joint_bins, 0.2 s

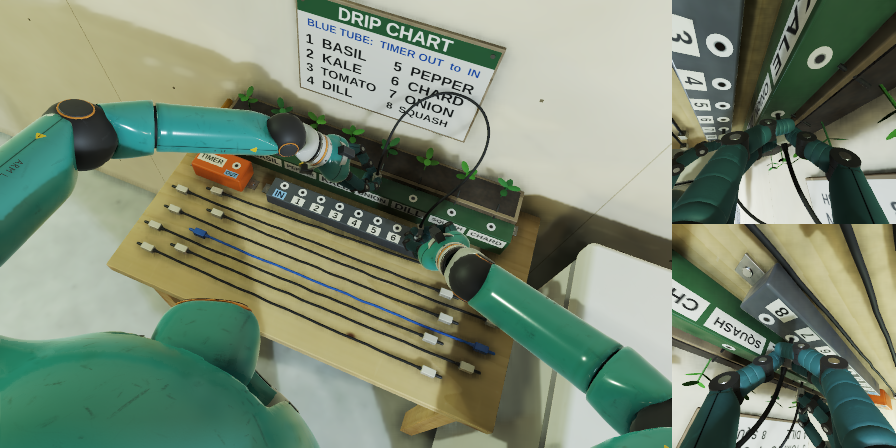R joints 60 60 -80 101 29 -30 -57, 542 -172 787, 60 35 -72, -71 65 -28, 0, tips 0 -8 145, 12 -2 143, -12 15 147. L joints 75 32 -81 69 -100 25 68, 611 -31 814, 41 -58 -70, 90 36 23, 0, tips 0 10 145, 12 3 143, -12 -13 147. Torso joints 481. Base. Camera 91 -140 1567, 45 15 -88, 38 -92 3

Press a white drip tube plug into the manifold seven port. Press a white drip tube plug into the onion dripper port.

126 126 128 125 126 129 128 0 128 128 128 128 128 128 128 128 128 126 126 128 124 130 127 124 0 128 128 128 128 128 128 128 128 128 128 128 128 128
